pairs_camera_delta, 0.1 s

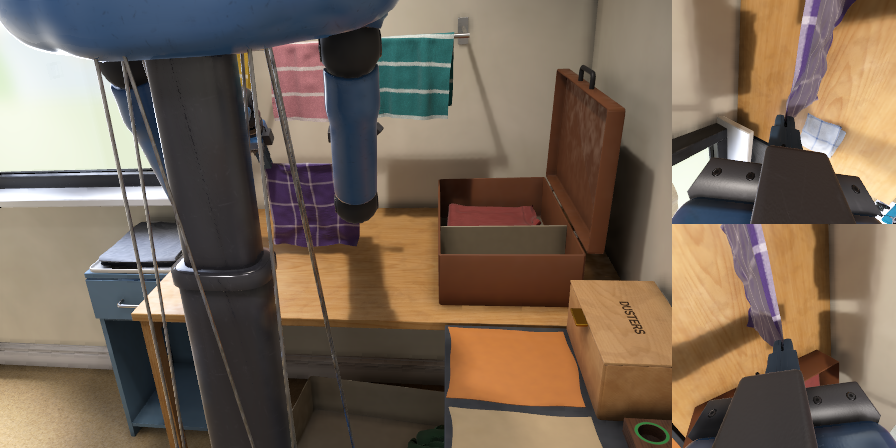R 32 -176 1615, 6 64 76, 11 -76 64, 2. L -199 -174 1658, 21 64 74, -11 77 -63, 2. Base. Camera 1516, -8 -92 -38

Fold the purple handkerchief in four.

R: position x=+0 y=+1 z=+0 rotation rx=+0.0 ry=+0.1 rz=-0.2 grip=-1 | L: position x=+0 y=+0 z=+0 rotation rx=-0.2 ry=+0.0 rz=+0.0 grip=-2 | base forward=+0 left=+0 turn_left=+0.0
